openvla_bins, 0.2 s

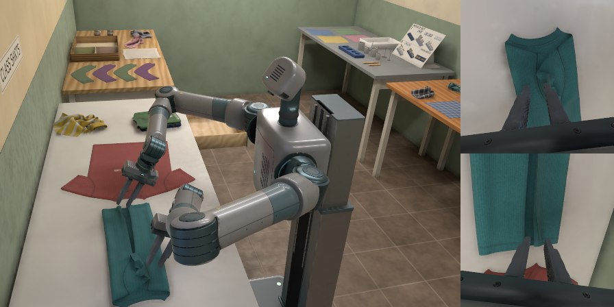R -408 187 1644, -51 80 30, -82 -36 -44, 28. L -238 344 1362, -45 82 34, -86 -30 -41, 29. Base. Camera 1805, 4 -87 -49

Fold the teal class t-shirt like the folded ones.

135 108 117 132 138 114 64 122 107 120 132 136 114 65 128 128 128
